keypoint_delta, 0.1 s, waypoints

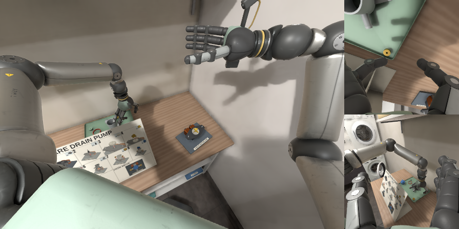R 50 129 346, -99 7 9, 9 2 100, 126, tips 0 -75 145, 23 74 147, 0 74 147, -23 74 147. L -269 605 514, 1 100 0, 66 -1 75, 53, tips 0 38 138, 23 -102 130, 0 -33 136, -23 -101 130. Base. Camera 732, 0 76 65, 100 0 0

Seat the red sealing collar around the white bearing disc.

R500500500500501500500500500 L441503494503500503494500497t500501497i500500499m500496501r500499498 B500500500
